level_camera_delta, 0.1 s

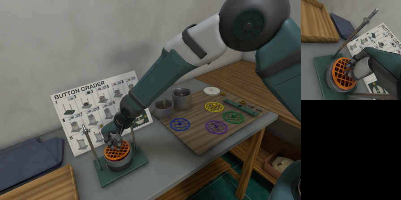R -193 480 471, 0 100 0, -88 0 48, 6, tips 16 35 124, 21 55 125, 4 57 125. Base. Camera 586, -6 51 86, 99 11 0

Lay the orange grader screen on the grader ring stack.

R500506500500500500494t501509497i499495498m500496498
